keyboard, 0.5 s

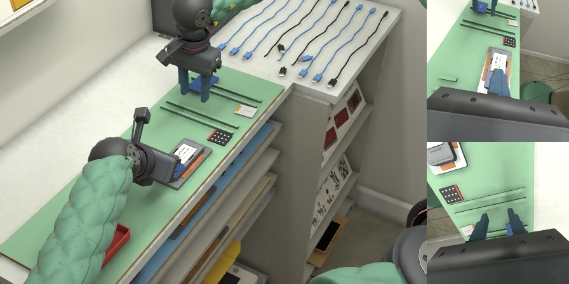R -41 843 1139, 0 100 0, -86 0 51, 42. L -82 853 928, 41 60 69, 86 0 -51, 0. Camera 901, 0 66 75, 100 0 0

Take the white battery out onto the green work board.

R> a11 s110
